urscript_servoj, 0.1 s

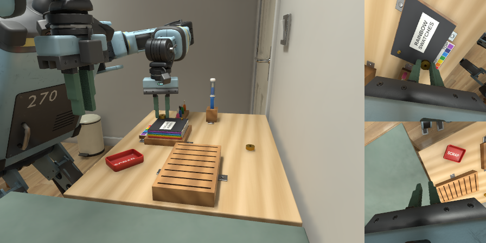R joints 147 48 -96 120 -67 93 -110, 414 -197 199, 0 1 -100, -2 100 1, 17. L joints 134 50 -104 136 93 -81 -159, 360 188 63, 0 0 -100, -90 -44 0, 22. Torso joints 358. Base. Camera 755 -526 320, -39 86 -33, 91 40 -2
servoj([2.5741, 0.8448, -1.6739, 2.0948, -1.1696, 1.6221, -1.9117]) # right
rq_move(215) # right
servoj([2.3340, 0.8771, -1.8127, 2.3803, 1.6266, -1.4176, -2.7798]) # left
rq_move(203) # left
set_torso([0.358])
set_base([0.000, 0.000, 0.0000])

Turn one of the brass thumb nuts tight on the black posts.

servoj([2.3336, 0.8771, -1.8124, 2.3801, 1.6265, -1.4178, -2.7712]) # left
rq_move(177) # left
